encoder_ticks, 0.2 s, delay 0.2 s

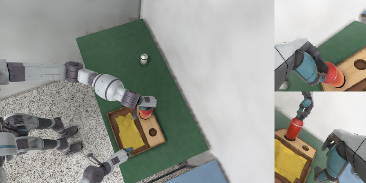R joints -11 83 -4 128 16 -37 67, 557 -403 211, 34 2 -94, 93 9 34, 38, tips 23 18 143, 23 98 145, 9 55 92. L joints 67 0 -55 75 19 -85 48, 798 -186 228, 0 0 -100, -100 8 0, 40, tips 21 -26 153, 30 -87 155, 5 -87 154. Torso joints 557. Base. Camera 577 -435 1387, 16 31 -94, 92 -38 4
1928,2993,2005,3508,2232,1629,2813,38,23,18,143,23,98,145,9,55,92,2810,2052,1424,2901,2260,1082,2594,40,21,-26,153,30,-87,155,5,-87,154,557,0,0,2048

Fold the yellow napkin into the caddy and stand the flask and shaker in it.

1929,2992,2004,3508,2231,1630,2812,38,22,18,143,23,98,145,9,55,92,2809,2051,1423,2899,2259,1085,2596,25,24,-55,145,29,-66,149,6,-76,151,558,0,0,2048
